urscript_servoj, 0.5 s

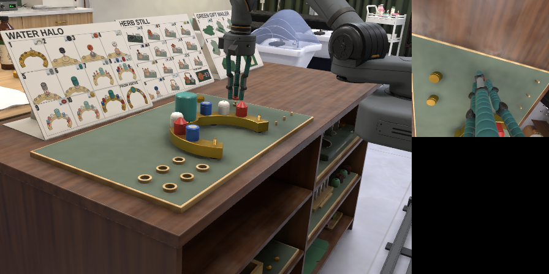R joints -25 47 45 80 -17 64 -9, 612 -92 54, 0 1 -100, -50 -87 -1, 26. Torso joints 703. Base. Camera -85 1132 426, 52 -78 -35, -83 -56 4
servoj([-0.4405, 0.8162, 0.7928, 1.3976, -0.2922, 1.1135, -0.1592])
rq_move(204)
set_torso([0.703])
set_base([0.000, 0.000, 0.0000])

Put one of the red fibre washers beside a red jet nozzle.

servoj([-0.6608, 0.9819, 0.5055, 1.7536, -0.2681, 1.0335, -0.0803])
rq_move(211)
